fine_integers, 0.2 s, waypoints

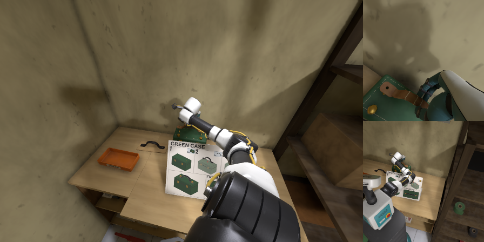R 404 -691 1016, 0 0 -100, 40 -91 0, 15, tips 15 30 124, 24 60 125, 6 59 126, -10 42 56, -22 42 51. Base. Head -54 37. Camera 41 -78 1568, 47 -65 -60, -81 -58 0
40369,-69107,101592,-30717,-6481,-81,1470,1491,2973,12412,2402,5959,12509,586,5927,12568,-991,4239,5580,-2187,4195,5055,0,0,0,-9510,6406

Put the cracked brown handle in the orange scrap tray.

40322,-69101,101638,-30725,-6487,-82,13,1693,4950,11761,2248,5086,12212,565,4844,12111,-1003,4264,5576,-2117,4112,5091,2,3,138,-9506,6407
